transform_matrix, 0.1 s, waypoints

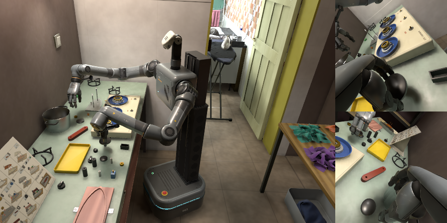R 647 -246 964, 1 2 -100, 56 83 2, 64, tips 17 6 124, 27 86 125, 6 87 125, -13 40 66. L 558 128 893, -2 -2 -100, 16 99 -2, 60, tips 16 -6 123, 27 -83 125, 6 -82 124, -14 -43 57. Base. Camera 770 1312 1762, -40 -77 -50, -90 44 4
right matrix: -0.829 0.560 0.015 0.647 0.560 0.828 0.019 -0.246 -0.002 0.024 -1.000 0.964; gripper: 0.064; thumb: 0.017 0.006 0.124; index: 0.027 0.086 0.125; middle: 0.006 0.087 0.125; ring: -0.013 0.040 0.066
left matrix: -0.987 0.160 -0.015 0.558 0.160 0.987 -0.017 0.128 0.012 -0.020 -1.000 0.893; gripper: 0.060; thumb: 0.016 -0.006 0.123; index: 0.027 -0.083 0.125; middle: 0.006 -0.082 0.124; ring: -0.014 -0.043 0.057
base: 0.000 0.000 0.000

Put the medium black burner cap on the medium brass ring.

right matrix: -0.824 0.567 0.017 0.660 0.567 0.824 0.011 -0.264 -0.008 0.018 -1.000 0.924; gripper: 0.067; thumb: 0.016 0.005 0.124; index: 0.027 0.087 0.125; middle: 0.006 0.088 0.124; ring: -0.013 0.040 0.067
left matrix: -0.987 0.160 -0.016 0.558 0.160 0.987 -0.017 0.129 0.013 -0.020 -1.000 0.893; gripper: 0.046; thumb: 0.017 -0.024 0.123; index: 0.027 -0.076 0.124; middle: 0.006 -0.073 0.123; ring: -0.013 -0.043 0.057
